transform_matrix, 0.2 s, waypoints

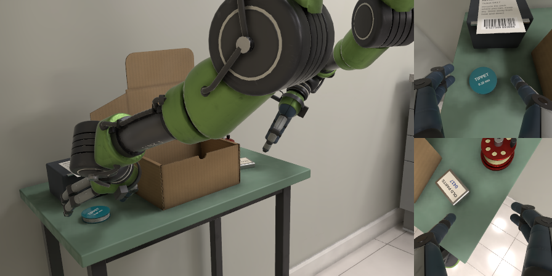R 455 -334 51, 39 25 -89, 45 -89 -6, 98, tips 0 -58 145, 12 57 147, -12 57 147. L 531 175 38, 74 -5 -67, -19 -97 -13, 102, tips 0 60 146, 12 -59 147, -12 -59 147. Base. Camera -166 586 387, 66 -70 -28, -74 -67 -4
right matrix: 0.806 0.447 0.388 0.455 0.373 -0.892 0.255 -0.334 0.460 -0.061 -0.886 0.051; gripper: 0.098; thumb: 0.000 -0.058 0.145; index: 0.012 0.057 0.147; middle: -0.012 0.057 0.147
left matrix: 0.643 -0.190 0.742 0.531 -0.227 -0.973 -0.052 0.175 0.731 -0.135 -0.669 0.038; gripper: 0.102; thumb: 0.000 0.060 0.146; index: 0.012 -0.059 0.147; middle: -0.012 -0.059 0.147
base: 0.000 0.000 0.000

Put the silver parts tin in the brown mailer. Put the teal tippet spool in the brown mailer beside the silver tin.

right matrix: 0.684 0.612 0.396 0.465 0.515 -0.790 0.333 -0.306 0.517 -0.024 -0.856 0.048; thumb: 0.000 -0.059 0.145; index: 0.012 0.057 0.146; middle: -0.012 0.057 0.146
left matrix: 0.643 -0.190 0.742 0.531 -0.226 -0.973 -0.053 0.175 0.731 -0.134 -0.669 0.038
